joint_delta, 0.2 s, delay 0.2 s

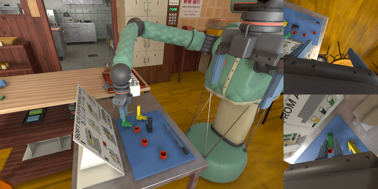R joints 105 21 -111 89 -76 74 -78, 829 18 79, 0 0 -100, -61 -79 0, 17. L joints 135 62 -115 108 114 -98 44, 674 389 366, 0 0 -100, 0 100 0, 110. Torso joints 445. Base. Camera 993 564 519, -37 -78 -50, -91 42 1

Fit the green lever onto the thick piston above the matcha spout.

R557518504525543527657483 B500500500
